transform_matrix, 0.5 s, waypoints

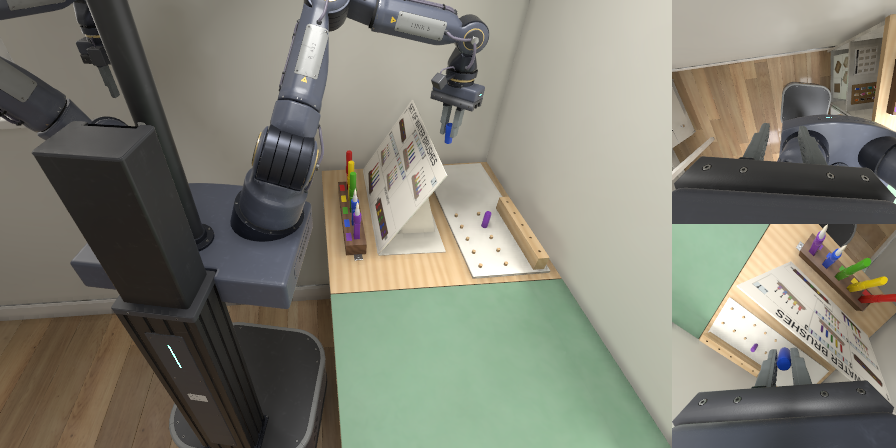R 330 -551 318, -4 3 -100, 56 83 0, 18. L 236 235 422, 0 0 -100, 0 -100 0, 40. Base. Camera -591 -410 806, 73 12 -67, 15 -99 -2
right matrix: -0.830 0.556 -0.039 0.330 0.556 0.831 0.026 -0.551 0.047 0.000 -0.999 0.318; gripper: 0.018
left matrix: 1.000 0.000 -0.004 0.236 0.000 -1.000 -0.002 0.235 -0.004 0.002 -1.000 0.422; gripper: 0.040
base: 0.000 0.000 0.000

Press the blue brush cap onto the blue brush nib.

right matrix: -0.648 0.760 -0.059 0.298 0.757 0.650 0.067 -0.432 0.089 -0.001 -0.996 0.304; gripper: 0.000
left matrix: 1.000 0.000 -0.003 0.236 0.000 -1.000 -0.003 0.235 -0.003 0.003 -1.000 0.422
